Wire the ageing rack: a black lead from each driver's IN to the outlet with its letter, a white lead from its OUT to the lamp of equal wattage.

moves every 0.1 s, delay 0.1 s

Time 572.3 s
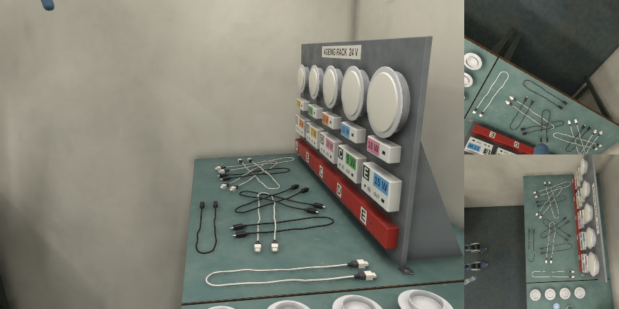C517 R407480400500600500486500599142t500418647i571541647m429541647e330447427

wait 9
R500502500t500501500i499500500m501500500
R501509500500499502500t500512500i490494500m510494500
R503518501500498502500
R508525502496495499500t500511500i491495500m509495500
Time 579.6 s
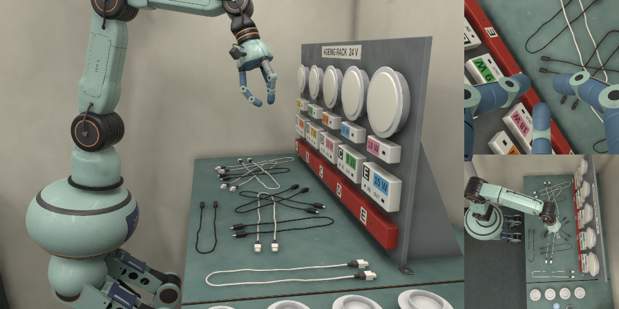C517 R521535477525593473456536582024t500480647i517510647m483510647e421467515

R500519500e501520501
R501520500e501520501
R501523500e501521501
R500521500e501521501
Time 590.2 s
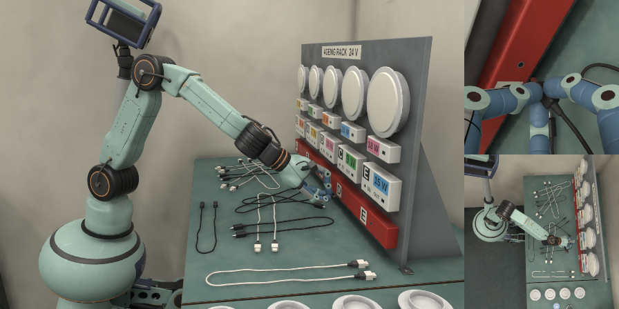C517 R561599470577564504436577495005t500492642i512504644m489504644e447517505

hold
Ri478496487
R500500500
Rt501500500
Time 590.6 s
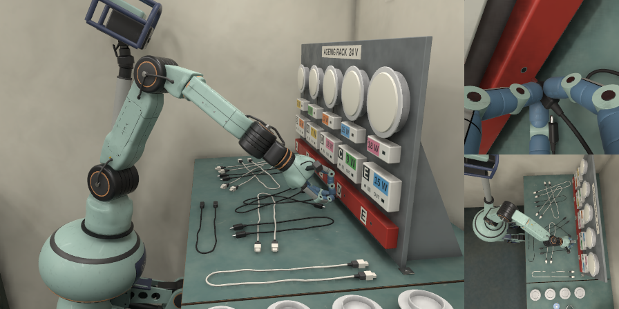C517 R562599470576564505436576495005t500492642i512504644m489504644e447517505

R503500499i478497488
R505500498
R506500498500499501500
R506500498i478497487
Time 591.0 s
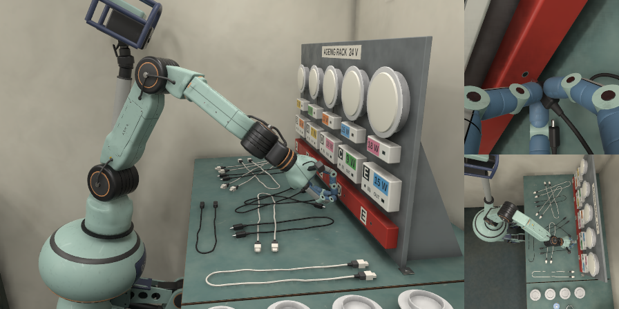C517 R564599469576565505436576495005t500492642i512504644m489504644e448518504

R506500498
R505500500
R504500501
R504500500
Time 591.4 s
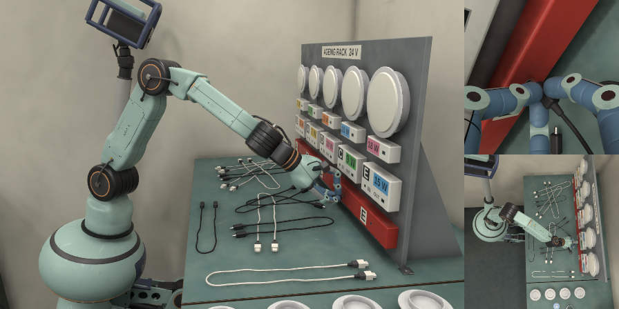C517 R566599469576565506435576495005t500492642i511504644m489504644e450519503

R504500500i479497488m521498488
R505500500t500499501m521498489
R505501501
hold
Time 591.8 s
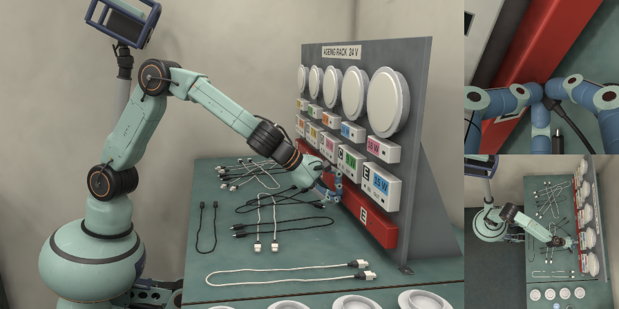C517 R567599469576565506435576495007t500492642i511506644m489506644e450519503

Rt500505496i484491490m516491490
hold
Rt500506496i483491489m517491489
R501500500t500504498i481492489m519492489
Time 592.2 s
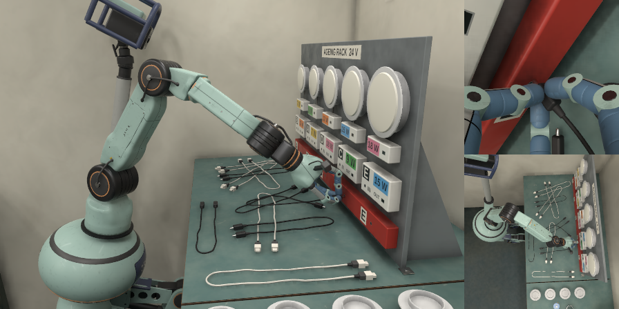C517 R567599469576565505435576495005t500494640i512505643m488505643e450519503

R498500500
R497501500
R497501500m520494488
R497500500t500505497i480494488
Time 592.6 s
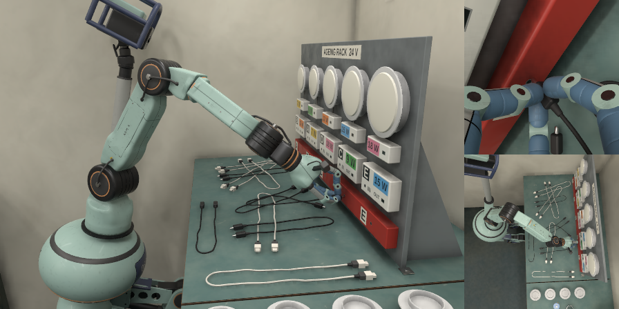C517 R566599469576565506435576495005t500493641i512504644m488503644e450519503

Rm520495488
hold
hold
R500500499500501498500
R500500499501501496500i480495488m521495488
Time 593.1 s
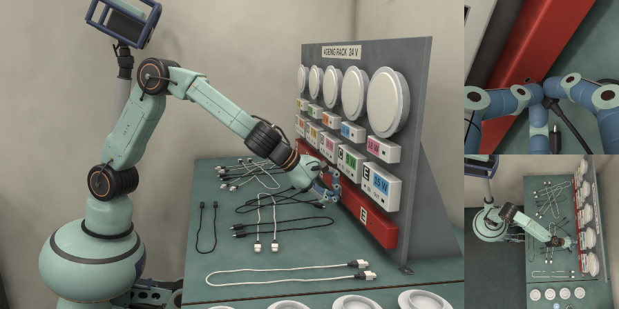C517 R565599469576565506435576495005t500493641i512504644m488503643e449519504

R501500499t500504498
R502500499i479495488m521496488
R503500500
R504500500
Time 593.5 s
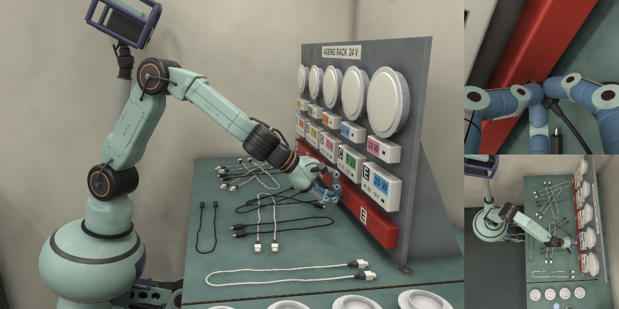C517 R566599469578562505438578496005t500493641i512504644m489504644e450519503

R504500500i479495487
R504500500
R504501500t500503499
Rt500502499i478494487m522495487
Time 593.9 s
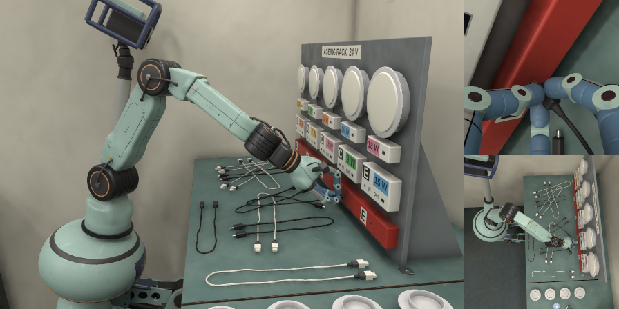C517 R567599469578562505438578496004t500494640i511505644m489505644e450519503

hold
hold
R501501501
R499500500t500501500
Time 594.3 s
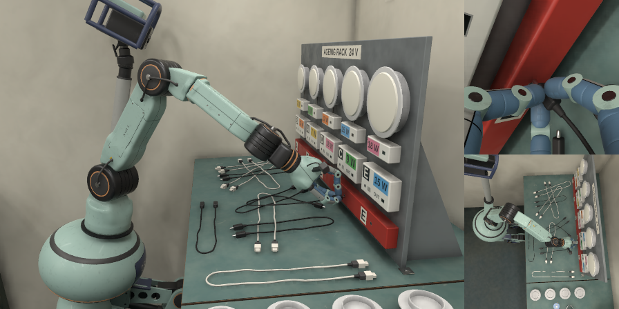C517 R567599469578562506438578496004t500494641i511505644m489505644e450519503

R497500500i478494486
R496500500
Ri477494486
hold
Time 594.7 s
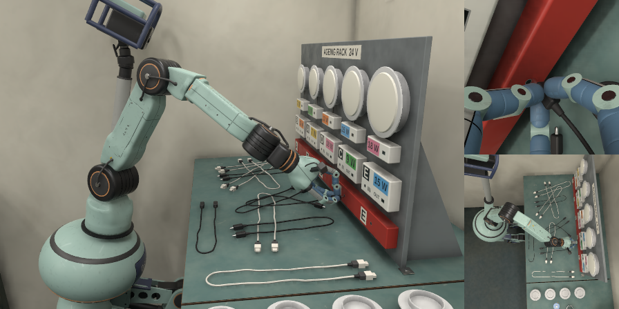C517 R565599469578562505438578496005t500494641i512505644m489505644e449519503

Rm523495486
Rt500501499
hold
R500500500500501500500
R500499500501502499500
R501499500501502499500t500501500i476495485
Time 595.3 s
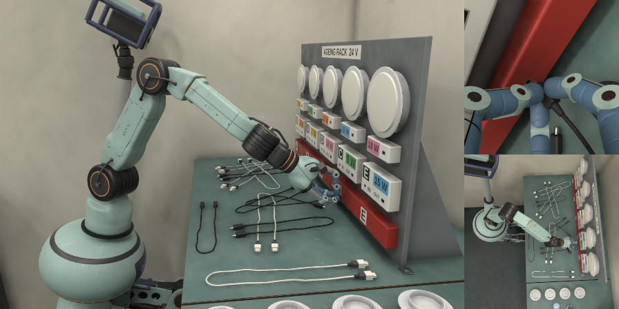C517 R565599469578562505438578496005t500493641i512505644m489505644e449518504

R502499500500501500500
R503500500
R504500500
R504500500
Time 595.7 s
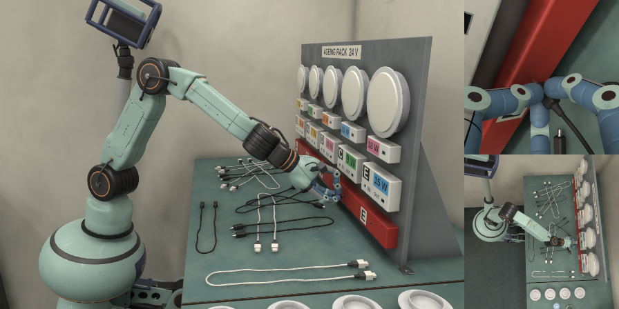C517 R566598469578562504438579498005t500493641i512505644m489505644e449519504

R504500500
R504501500t500499500
Ri477495486m523496487
hold
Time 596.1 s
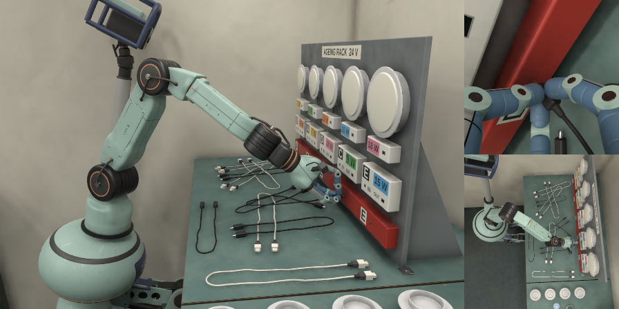C517 R567598469578562504438578498005t500494641i511505644m489505644e450519504

hold
R501501500
R499500500
R498500500t500500501m523496486
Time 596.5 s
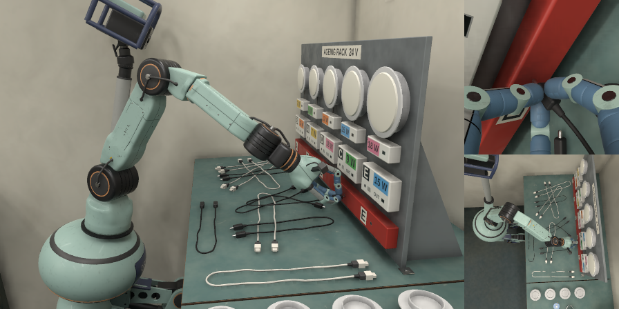C517 R567599469578562504438578498005t500493641i511505644m489505644e449519504

R496500500m524496486
Ri476495485m524495485
Rm524496485
hold
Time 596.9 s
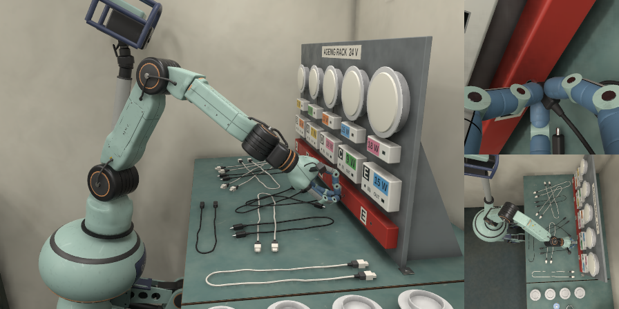C517 R565598469579562504438579498005t500493642i511505644m489505644e449518504

hold
R500500500499499502500t500499500
R500500500499498503500
R501500499499498504500
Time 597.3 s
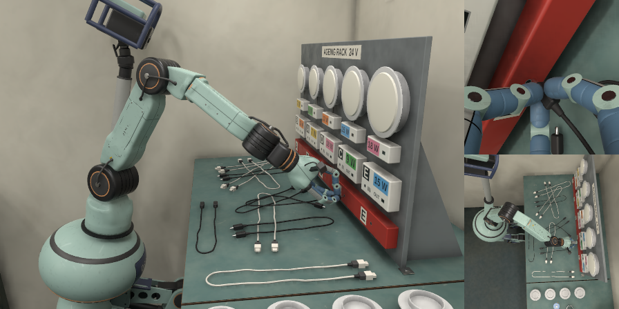C517 R565599469577564505436577496005t500492642i511505644m489505644e449518504

R501500499499498504500
R501501500m524496486
R502500500
R503500500
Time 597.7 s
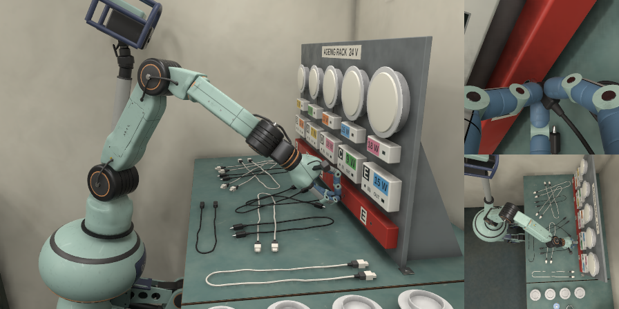C517 R566599468575566505434575494005t500492642i511505644m489505644e450519503

R504500500
R504501500t500499501
R504500500i476496485m523497486
Ri476496486
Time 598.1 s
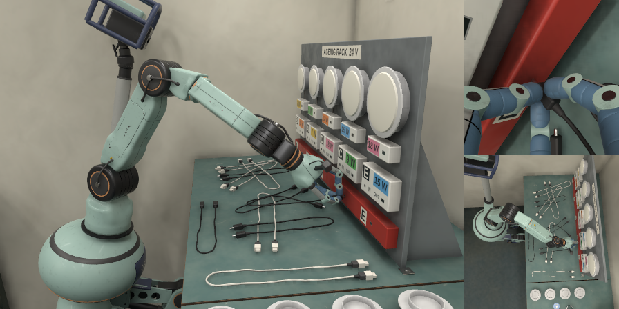C517 R567599468575566505434575495006t500492642i511505644m489505644e451520503

Ri477496486
hold
hold
R502501501
R499501501
